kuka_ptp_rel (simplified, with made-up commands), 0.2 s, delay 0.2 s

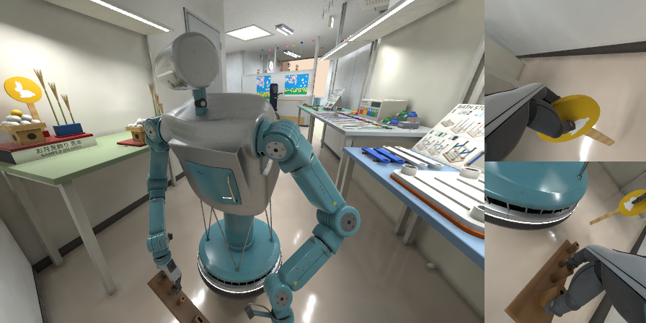R joints 20 27 -48 89 20 -52 -53, 342 -178 263, 14 -42 -90, -4 90 -43, 78, tips 15 3 125, 22 97 127, 5 95 126. L joints 10 40 -35 97 -7 -61 102, 379 334 298, -10 -16 -98, -62 -76 19, 4, tips 15 -38 124, 22 -55 126, 3 -57 126. Torso joints 17. Base. Camera 661 359 1036, -83 -42 -37, -45 89 -1

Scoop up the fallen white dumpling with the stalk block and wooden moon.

R: GRIP(63.1)
L: GRIP(0.0)
SET_base({forward 7.8, left 7.8, turn_left -6.13})
